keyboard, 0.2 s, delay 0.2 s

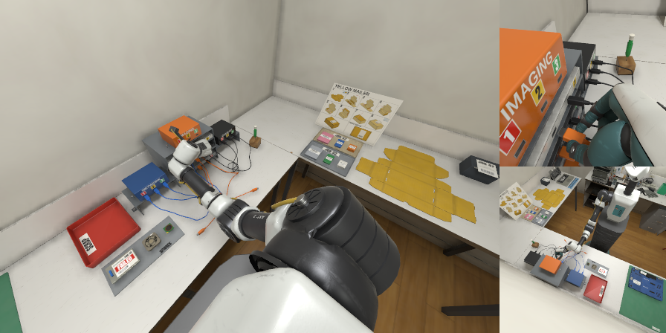R -259 564 607, -47 79 39, 66 2 75, 5, tips 19 32 124, 16 59 126, 7 45 63, -10 43 56, -22 42 51. Base. Head -50 48. Camera 748, 0 75 67, 100 0 0

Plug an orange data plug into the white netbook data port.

> d2 s1 x5
